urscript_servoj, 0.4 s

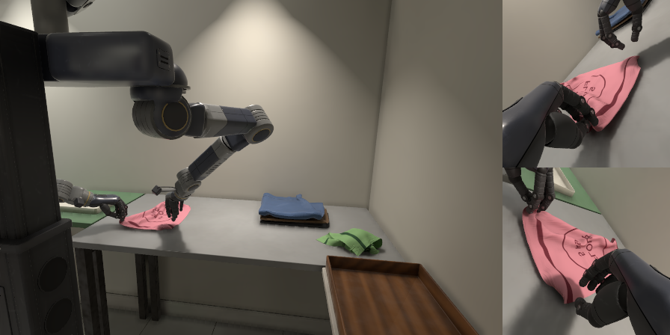R joints 34 82 -134 99 -6 -25 100, 460 -48 837, 14 13 -98, 73 66 19, 18, tips 16 33 123, 21 65 125, 4 68 125, -12 67 122, -28 69 109. L joints 79 61 -130 96 -10 3 59, 443 166 817, 29 -26 -92, -69 61 -39, 0, tips 13 -54 118, 25 -50 123, 4 -59 126, -13 -51 122, -27 -53 109. Torso joints 621. Base. Camera -523 -504 1259, 97 14 -21, 15 -99 2
servoj([0.5885, 1.4313, -2.3461, 1.7328, -0.1096, -0.4375, 1.7437]) # right
rq_move(206) # right
set_thumb([0.016, 0.033, 0.123]) # right
set_index([0.021, 0.065, 0.125]) # right
set_middle([0.004, 0.068, 0.125]) # right
set_ring([-0.012, 0.067, 0.122]) # right
set_little([-0.028, 0.069, 0.109]) # right
servoj([1.3799, 1.0683, -2.2766, 1.6731, -0.1705, 0.0473, 1.0371]) # left
rq_move(255) # left
set_thumb([0.013, -0.054, 0.118]) # left
set_index([0.025, -0.050, 0.123]) # left
set_middle([0.004, -0.059, 0.126]) # left
set_ring([-0.013, -0.051, 0.122]) # left
set_little([-0.027, -0.053, 0.109]) # left
set_torso([0.621])
set_base([0.000, 0.000, 0.0000])

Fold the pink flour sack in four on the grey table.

servoj([0.4056, 1.4957, -2.3815, 1.6081, 0.0810, -0.3823, 1.7517]) # right
rq_move(221) # right
set_thumb([0.016, 0.039, 0.121]) # right
set_index([0.021, 0.061, 0.124]) # right
set_middle([0.004, 0.065, 0.125]) # right
set_ring([-0.012, 0.064, 0.122]) # right
set_little([-0.028, 0.066, 0.109]) # right
set_thumb([0.019, -0.073, 0.107]) # left
set_index([0.020, -0.038, 0.117]) # left
set_middle([0.005, -0.046, 0.120]) # left
set_ring([-0.013, -0.052, 0.122]) # left
set_base([0.000, 0.000, 0.0001])
